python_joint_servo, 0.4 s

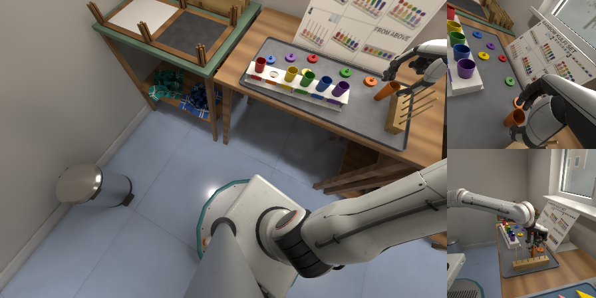R joints 13 27 75 16 76 -99, 720 -20 86, 1 0 -100, 62 78 0, 50, tips 21 32 176, 34 103 178, 8 102 178, -14 57 93, -30 55 84. Torso joints 270. Base. Camera -14 192 550, 28 23 -93, 63 -78 0
arm.servo_j([0.229, 0.476, 1.311, 0.274, 1.331, -1.723])
arm.gripper.move(0.050)
arm.move_thumb(0.021, 0.032, 0.176)
arm.move_index(0.034, 0.103, 0.178)
arm.move_middle(0.008, 0.102, 0.178)
arm.move_ring(-0.014, 0.057, 0.093)
arm.move_little(-0.030, 0.055, 0.084)
torso.move(0.270)
base.move(0.000, 0.000, 0.000)

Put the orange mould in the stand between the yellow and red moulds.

arm.servo_j([0.230, 0.479, 1.334, 0.292, 1.302, -1.734])
arm.gripper.move(0.048)
arm.move_index(0.034, 0.102, 0.178)
arm.move_middle(0.008, 0.101, 0.178)
arm.move_little(-0.030, 0.056, 0.085)
